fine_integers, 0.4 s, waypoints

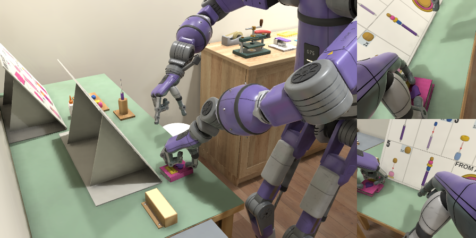R 359 -258 866, -2 38 -93, 100 5 0, 62, tips 15 -6 124, 15 99 126, 6 43 74, -10 40 66. L 421 -85 791, 0 0 -100, -73 68 0, 16, tips 18 -25 106, 18 -69 107, 7 -45 64, -10 -42 58. Base. Camera 821 623 1385, -43 -77 -47, -87 49 -1
35864,-25765,86557,-19586,-20530,-3841,6175,1533,-561,12402,1526,9884,12589,603,4345,7380,-994,4038,6602,42074,-8467,79132,12572,-28773,-55,1649,1780,-2523,10631,1767,-6880,10715,650,-4464,6418,-991,-4209,5768,0,0,0

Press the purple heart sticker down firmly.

35880,-25769,86551,-19586,-20530,-3840,6221,1464,-610,12445,1521,9877,12591,605,4389,7305,-992,4045,6512,41567,-8021,79974,12566,-28772,-63,1728,1774,-2516,10634,1771,-7029,10799,651,-4415,6564,-986,-4132,5830,12,31,-3
